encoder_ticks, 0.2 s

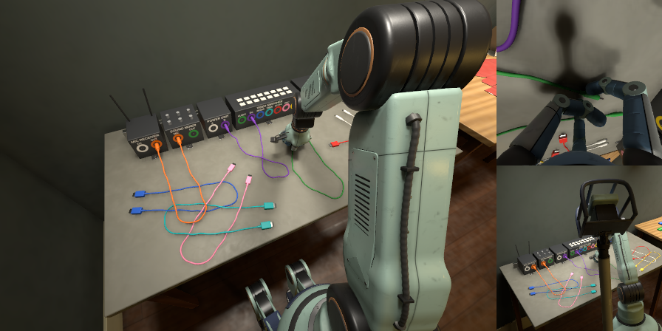R joints 21 22 107 1 26 13, 472 -201 4, 21 -14 -97, 80 -54 25, 29, tips 0 29 102, 17 10 132, -17 10 132. Torso joints 166. Base. Camera 49 180 589, 56 -25 -79, -41 -91 0
2285,2302,3264,2065,2348,2191,29,0,29,102,17,10,132,-17,10,132,166,0,0,2048

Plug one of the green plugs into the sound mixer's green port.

2285,2308,3266,2063,2343,2196,29,0,28,102,17,10,132,-17,11,133,166,0,0,2048
